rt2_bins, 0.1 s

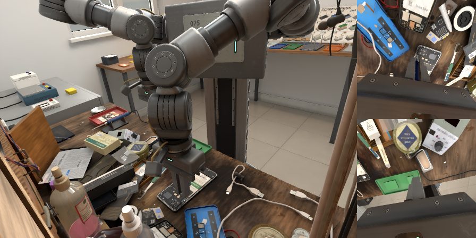R 367 -140 92, 0 0 -100, -42 -91 0, 0. L 589 31 43, 0 0 -100, -33 -94 0, 8. Base. Camera 915 199 425, -80 -38 -47, -37 92 -11

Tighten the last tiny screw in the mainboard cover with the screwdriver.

0 128 128 128 128 128 128 255 128 128 128 127 128 86 255 128 128 128
